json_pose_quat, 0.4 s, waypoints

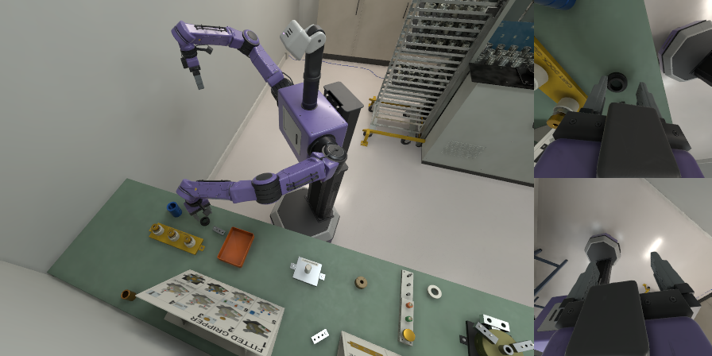R 450 -375 390, 0 0 -100, 0 -100 0, 94. L 626 130 45, 0 0 -100, -97 -24 0, 54. Base. Camera 460 731 1021, -15 -57 -81, -94 34 -7
{"right": {"position": [0.450, -0.375, 0.390], "rotation": [0.000, -1.000, 0.000, -0.001], "gripper": 0.094}, "left": {"position": [0.626, 0.130, 0.045], "rotation": [0.001, -0.788, 0.615, -0.001], "gripper": 0.054}, "base": [0.000, 0.000, 0.000]}

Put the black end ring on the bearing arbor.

{"right": {"position": [0.451, -0.374, 0.390]}, "left": {"position": [0.634, 0.146, 0.048], "rotation": [0.000, -0.791, 0.612, 0.001], "gripper": 0.070}}
